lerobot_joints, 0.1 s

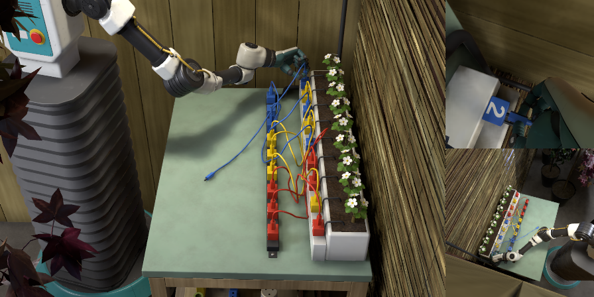R joints 4 38 60 -45 -41 25, 402 -699 117, -18 -90 -40, 98 -20 2, 1, tips 18 35 106, 19 56 107, 6 46 62, -10 44 55, -22 42 51. Torso joints 439. Base. Camera -1282 -989 1242, 71 26 -65, 31 -95 -4
{"j1.pos": 4.1, "j2.pos": 37.9, "j3.pos": 60.0, "j4.pos": -44.9, "j5.pos": -40.6, "j6.pos": 25.0, "grip.pos": 1, "thumb_x.pos": 18.1, "thumb_y.pos": 35.1, "thumb_z.pos": 105.8, "index_x.pos": 18.6, "index_y.pos": 56.4, "index_z.pos": 107.3, "middle_x.pos": 6.3, "middle_y.pos": 45.7, "middle_z.pos": 62.3, "ring_x.pos": -10.4, "ring_y.pos": 43.6, "ring_z.pos": 55.5, "little_x.pos": -22.1, "little_y.pos": 42.5, "little_z.pos": 50.6, "t1.pos": 438.7, "forward.pos": 0.0, "left.pos": 0.0, "turn_left.pos": 0.0}

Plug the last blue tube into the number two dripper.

{"j1.pos": 4.2, "j2.pos": 37.4, "j3.pos": 57.7, "j4.pos": -46.4, "j5.pos": -38.7, "j6.pos": 28.1, "grip.pos": 1, "thumb_x.pos": 22.1, "thumb_y.pos": 56.5, "thumb_z.pos": 91.0, "index_x.pos": 23.0, "index_y.pos": 36.7, "index_z.pos": 93.9, "middle_x.pos": 6.3, "middle_y.pos": 45.6, "middle_z.pos": 62.4, "ring_x.pos": -10.6, "ring_y.pos": 43.7, "ring_z.pos": 55.5, "little_x.pos": -22.5, "little_y.pos": 42.4, "little_z.pos": 49.9, "t1.pos": 438.5, "forward.pos": -0.1, "left.pos": 0.0, "turn_left.pos": 0.0}
